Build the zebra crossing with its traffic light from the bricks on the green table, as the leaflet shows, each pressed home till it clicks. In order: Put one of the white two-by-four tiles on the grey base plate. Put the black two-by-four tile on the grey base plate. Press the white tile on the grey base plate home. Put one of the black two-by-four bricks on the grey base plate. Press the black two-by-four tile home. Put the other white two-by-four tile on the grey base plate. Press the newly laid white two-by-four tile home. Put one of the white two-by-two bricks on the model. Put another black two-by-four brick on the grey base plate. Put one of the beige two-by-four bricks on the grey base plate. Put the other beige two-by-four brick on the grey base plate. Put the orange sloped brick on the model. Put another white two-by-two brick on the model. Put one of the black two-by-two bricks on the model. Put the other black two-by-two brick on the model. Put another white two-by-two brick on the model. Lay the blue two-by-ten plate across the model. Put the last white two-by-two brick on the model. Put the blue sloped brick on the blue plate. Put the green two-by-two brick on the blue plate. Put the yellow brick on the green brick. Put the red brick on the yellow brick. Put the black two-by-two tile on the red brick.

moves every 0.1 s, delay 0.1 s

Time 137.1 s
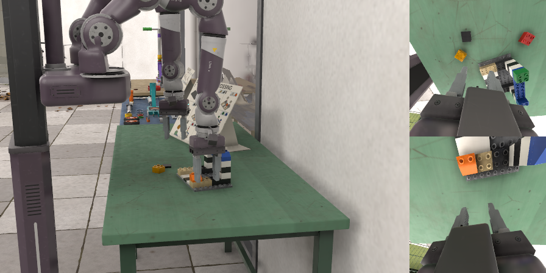C513 R503614584500600500593500536048e501488583 L471600648501600500597499477048e461472650

L466543506501527500500
L480537504501520500500
L492527502500512500500
L497514500
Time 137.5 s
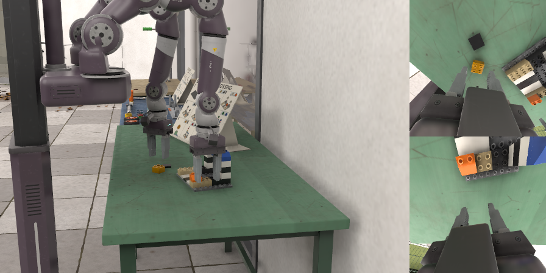C513 R503614584500600500593500536048e500488583 L459617650500600500583500444048e466488648

L498503500500501500500
hold
hold
L500507498
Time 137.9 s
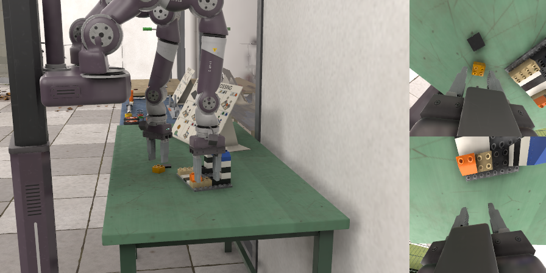C513 R503614584500600500593500536048e500488583 L458619650500600500582500442048e467492648

L500515496
L499517497
L499514499
L499508501
